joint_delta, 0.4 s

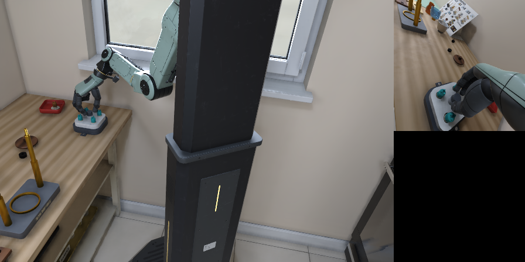R joints -15 20 74 36 -85 -77, 560 253 88, 1 0 -100, -2 100 0, 27, tips 19 33 149, 31 79 150, 8 79 150, -13 48 79. Torso joints 786. Base. Camera -738 393 841, 73 -39 -56, -43 -90 8

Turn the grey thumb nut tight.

R484635278488369183501t500500500m500500500r500500499
